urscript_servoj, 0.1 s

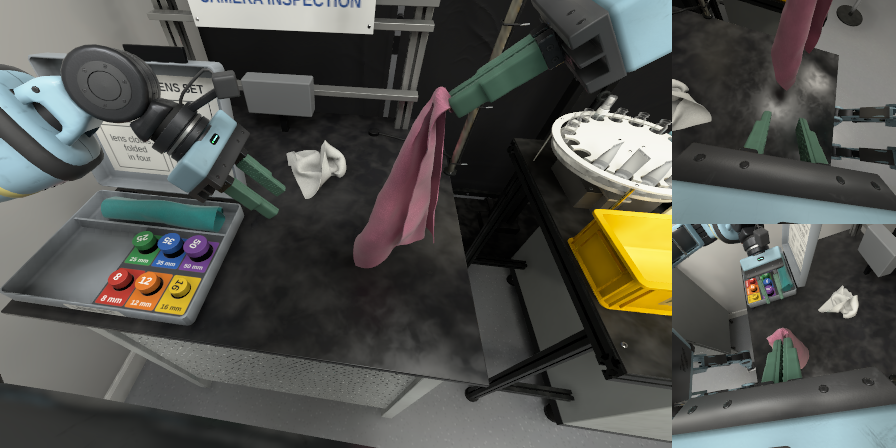R joints 111 33 -42 104 104 -90 -13, 485 -75 331, 6 70 -71, 100 -8 1, 2. L joints 104 55 -63 113 108 -70 -33, 480 144 171, 3 -66 -75, -100 -4 -1, 36. Torso joints 361. Base. Head 8 50. Camera 206 11 457, 64 9 -77, 14 -99 0
servoj([1.9370, 0.5723, -0.7313, 1.8075, 1.8142, -1.5741, -0.2237]) # right
rq_move(251) # right
servoj([1.8184, 0.9591, -1.1069, 1.9735, 1.8884, -1.2205, -0.5819]) # left
rq_move(172) # left
set_torso([0.361])
set_base([0.000, 0.000, 0.0000])
set_head([0.1398, 0.8716])

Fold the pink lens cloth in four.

servoj([1.9368, 0.5722, -0.7308, 1.8072, 1.8148, -1.5744, -0.2248]) # right
rq_move(255) # right
set_base([0.000, 0.000, 0.0003])
